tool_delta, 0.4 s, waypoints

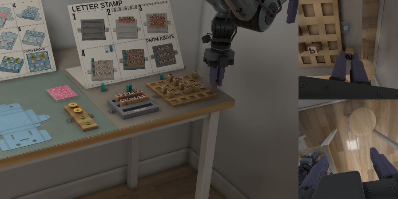R 494 477 1452, 0 100 0, 51 0 -86, 94. L 273 752 1596, 0 100 1, 96 0 29, 15. Base. Camera 794, 2 46 89, 100 -5 0

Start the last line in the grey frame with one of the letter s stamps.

R500500500 L491469465500499520493 B500500500
